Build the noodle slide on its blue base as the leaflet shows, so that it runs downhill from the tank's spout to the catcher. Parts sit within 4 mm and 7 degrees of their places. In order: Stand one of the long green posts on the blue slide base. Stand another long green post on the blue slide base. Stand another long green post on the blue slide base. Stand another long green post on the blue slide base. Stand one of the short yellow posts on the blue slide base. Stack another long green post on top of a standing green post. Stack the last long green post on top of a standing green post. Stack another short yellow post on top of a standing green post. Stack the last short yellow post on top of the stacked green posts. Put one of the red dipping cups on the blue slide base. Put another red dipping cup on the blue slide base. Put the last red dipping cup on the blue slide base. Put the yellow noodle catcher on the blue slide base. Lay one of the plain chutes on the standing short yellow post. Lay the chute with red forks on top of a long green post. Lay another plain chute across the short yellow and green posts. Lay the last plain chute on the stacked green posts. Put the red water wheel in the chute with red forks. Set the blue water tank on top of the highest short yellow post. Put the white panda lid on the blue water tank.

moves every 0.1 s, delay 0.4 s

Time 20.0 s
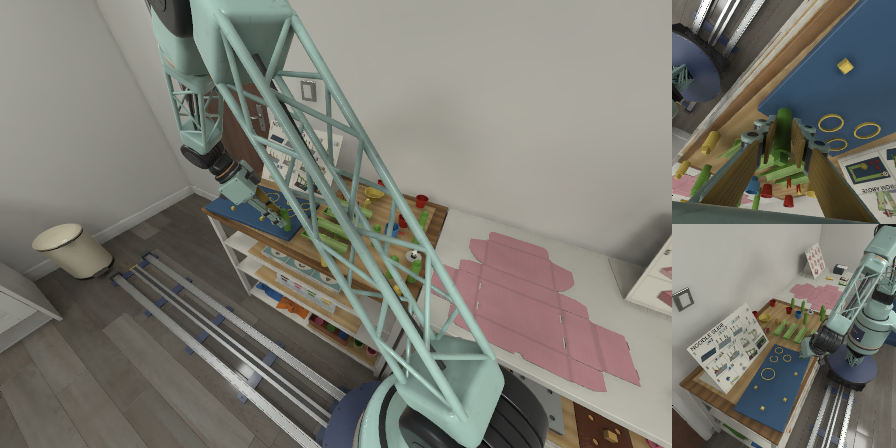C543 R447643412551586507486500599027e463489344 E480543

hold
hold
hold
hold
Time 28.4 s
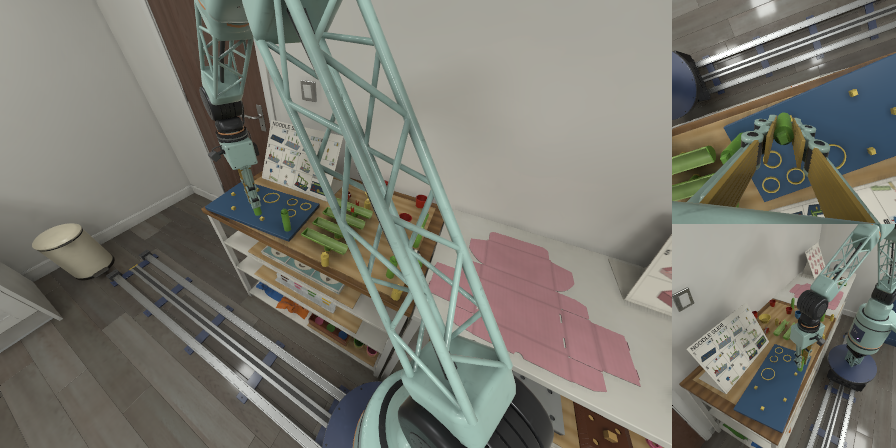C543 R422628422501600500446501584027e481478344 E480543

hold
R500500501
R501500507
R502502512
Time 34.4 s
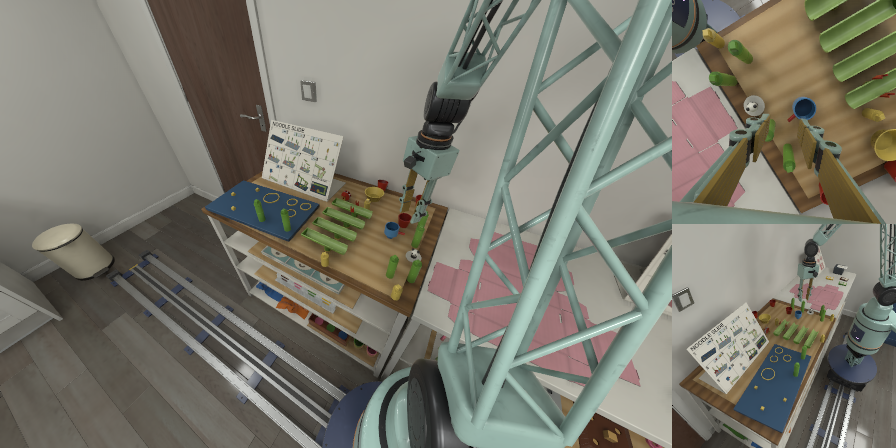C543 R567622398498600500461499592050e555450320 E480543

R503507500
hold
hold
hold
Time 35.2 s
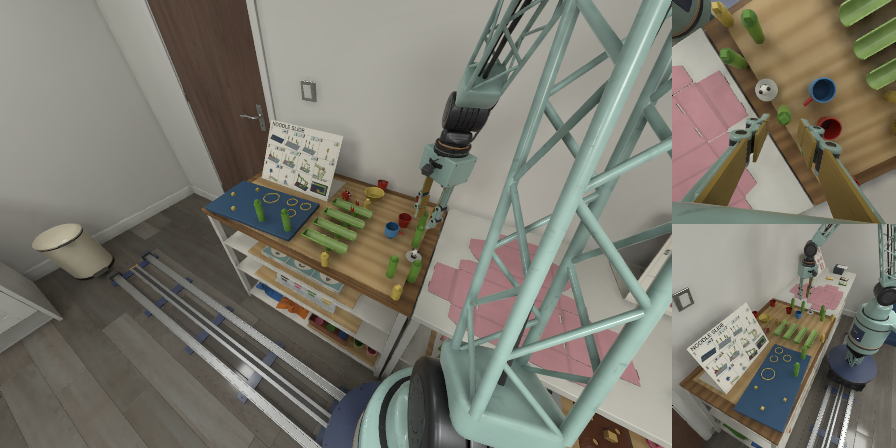C543 R578627396500600500463500593050e561451322 E480543

R500531500
R500526500500500500500
R500518500
R500512500
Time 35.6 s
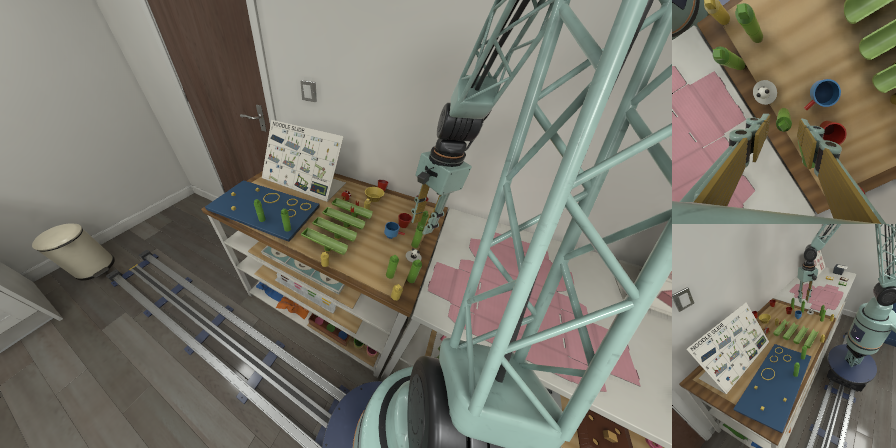C543 R577634395500600500463500593050e561453327 E480543

R500505500
hold
R500500500
R500500500500500500471
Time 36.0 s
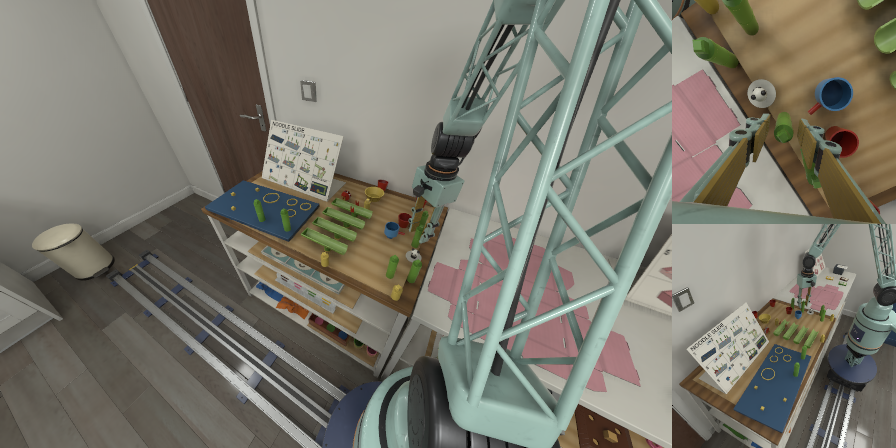C543 R577645395500600499463501593050e563458336 E480543

hold
hold
hold
hold
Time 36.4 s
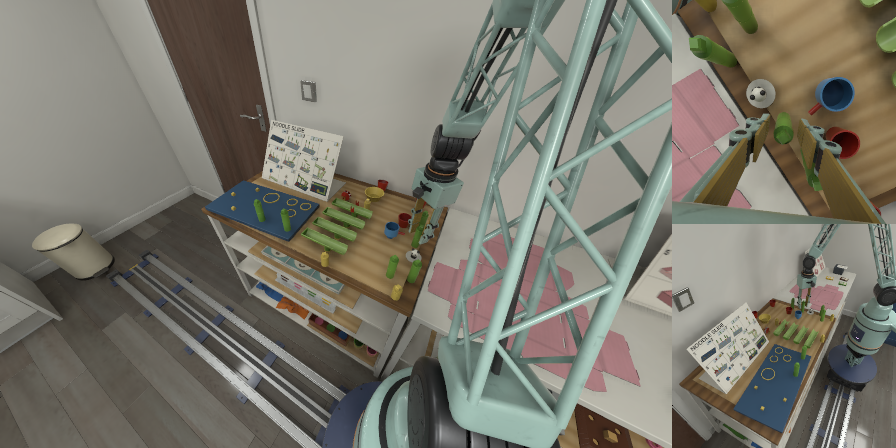C543 R577645395500600500463500593050e563459337 E480543

hold
R500499500500500500493
R500494500500500500504
R499488500
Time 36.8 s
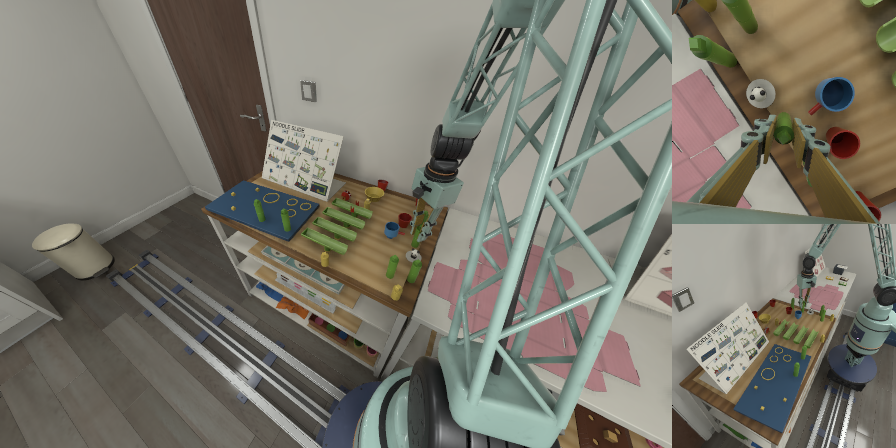C543 R577645395500600500463500593027e563459337 E480543

R497478502
R493471506
R482466511
R470466516
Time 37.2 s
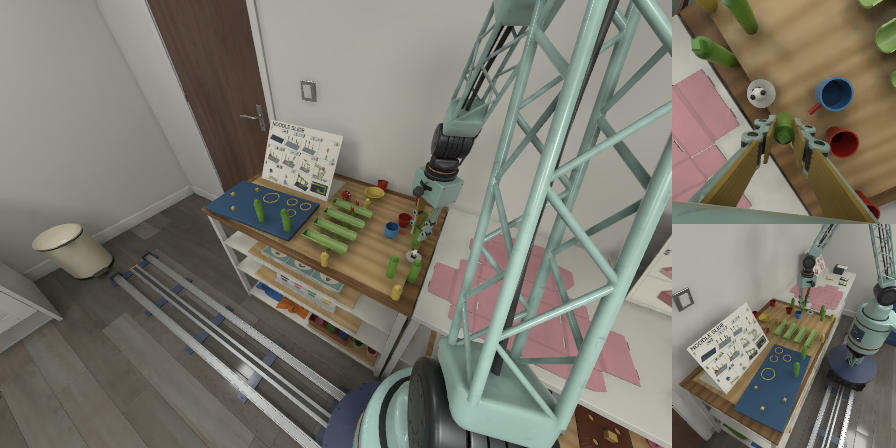C543 R577644395500600500463500593027e563459336 E480543

R460472521
R454480524
R450490526
R448494526
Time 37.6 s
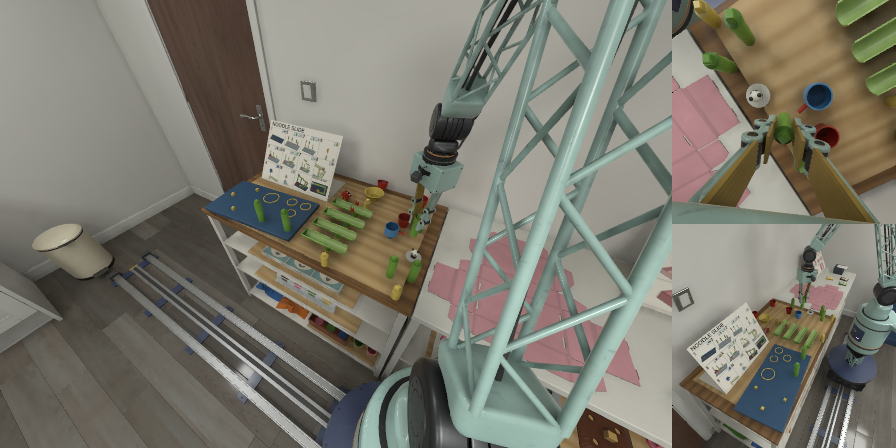C543 R572631399501600500463500593027e559454328 E480543

R448498526
R448499526
R448500525
R447500525
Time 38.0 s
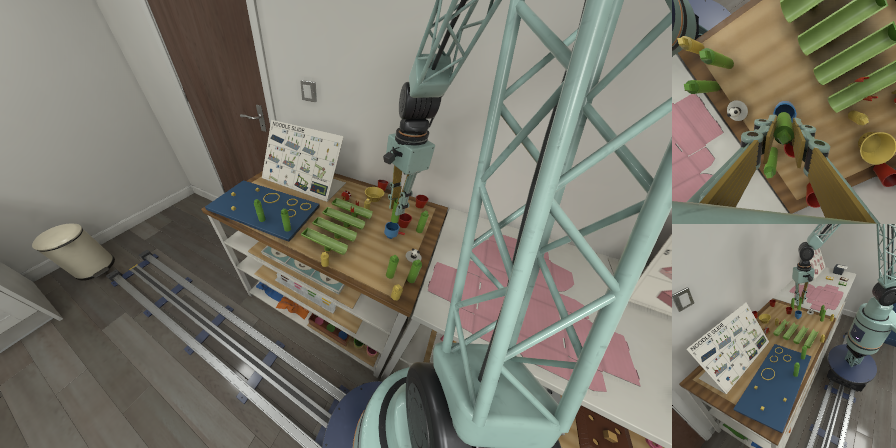C543 R552623408502600499463502593027e549453327 E480543

R447499524
R447500523
R446500522
R445500521
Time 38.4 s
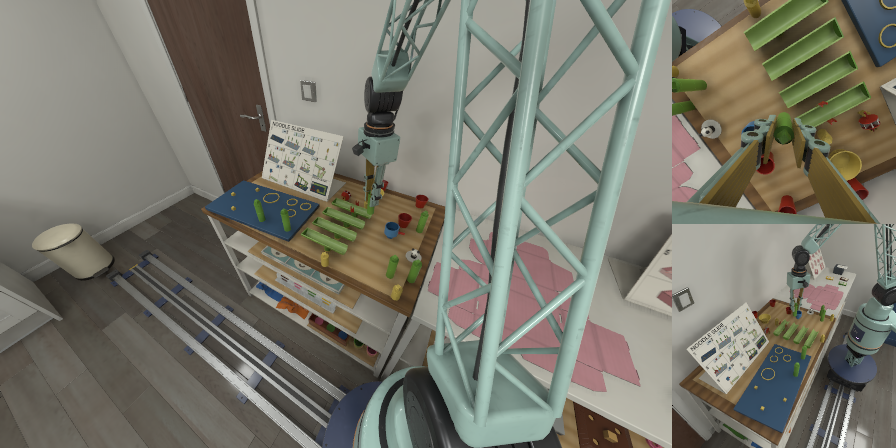C543 R531623419502600499463502593027e539456334 E480543

R445500519
R445500517
R444500515
R443500513501501502500
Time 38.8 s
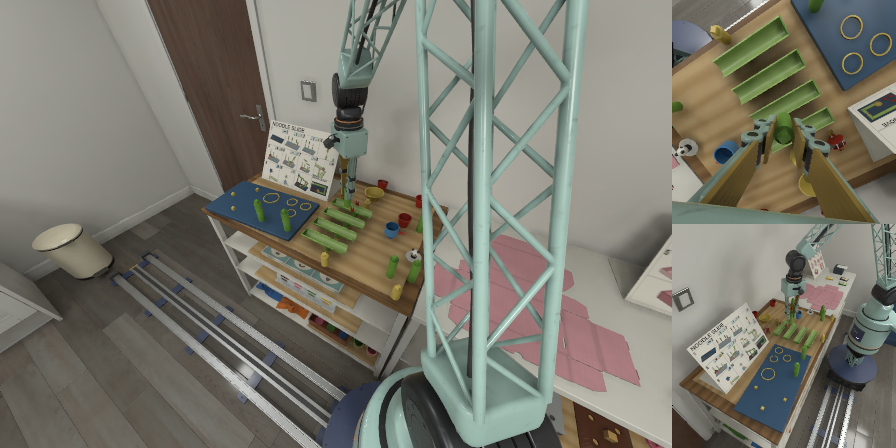C543 R508622428502600499463502593027e528461340 E480543

R443501511
R443500510
R443500508
R442500506
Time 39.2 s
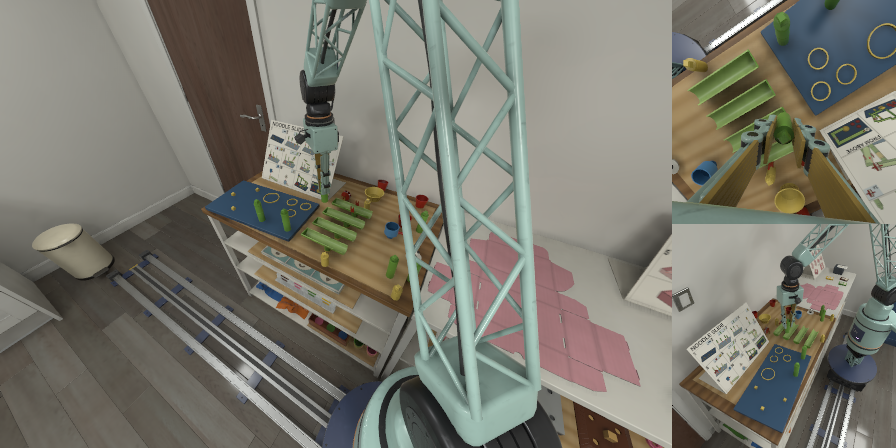C543 R485621435502600499463502593027e516466346 E480543

R442501504
R442500503
R442500502
R442500501
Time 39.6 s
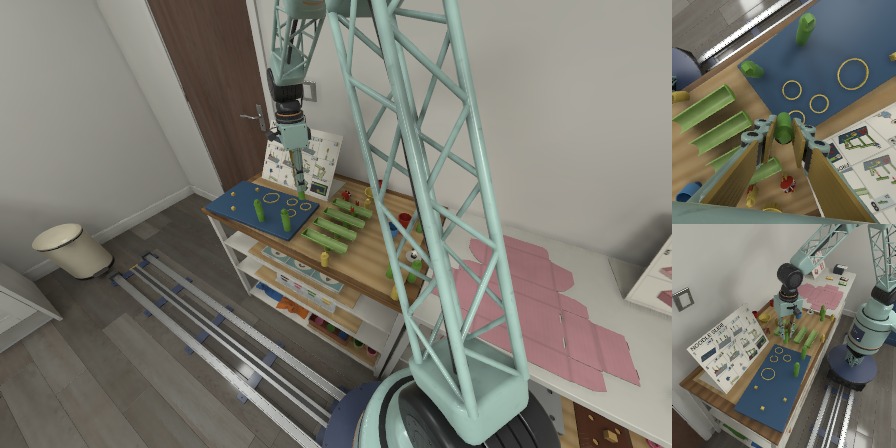C543 R461621439502600499464501593027e504472349 E480543

R442500500
R442500499
R443500499
R443500499
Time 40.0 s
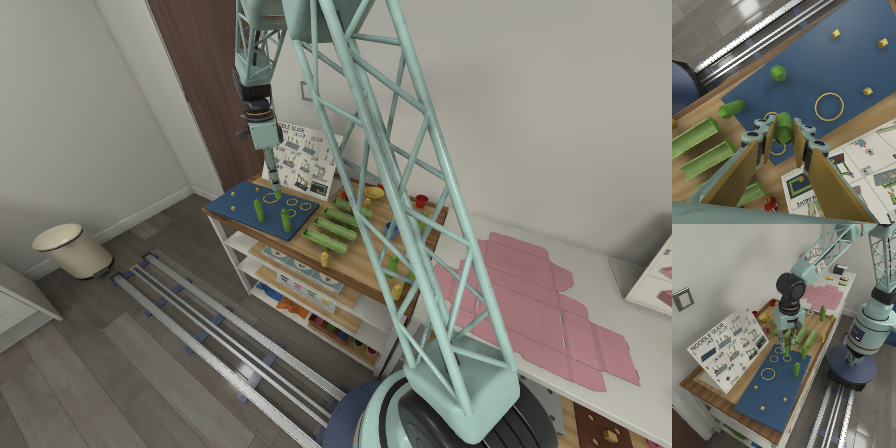C543 R437620440502600499464501593027e491478352 E480543

R443502499
R444505500
R449511500
R457516501
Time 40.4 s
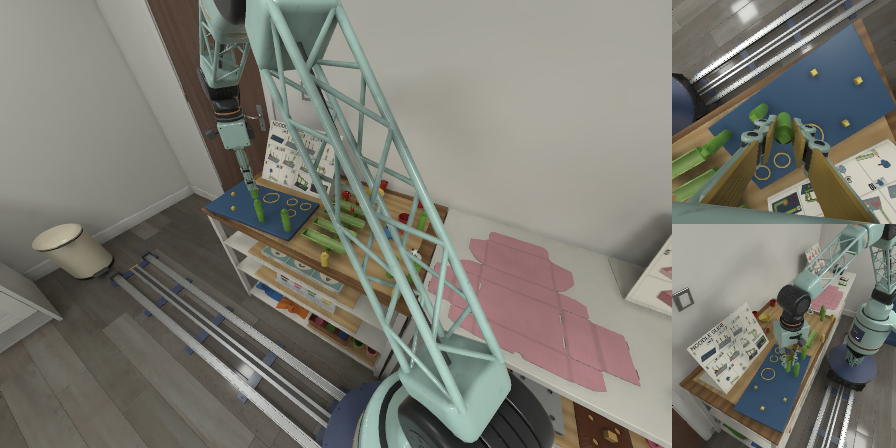C543 R413620440502600499464501593027e477487353 E480543

R469522501
R481523500
R491520499
R497514500501501502500
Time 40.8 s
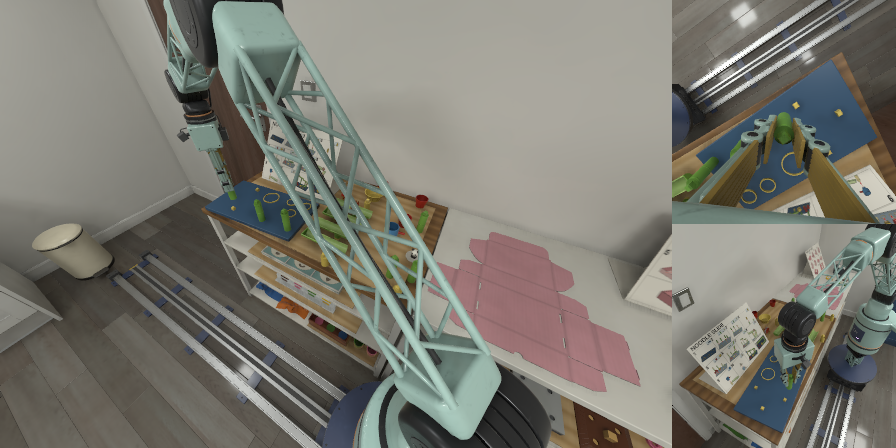C543 R391622439502600499464501593027e464498355 E480543

hold
hold
R500499500
hold
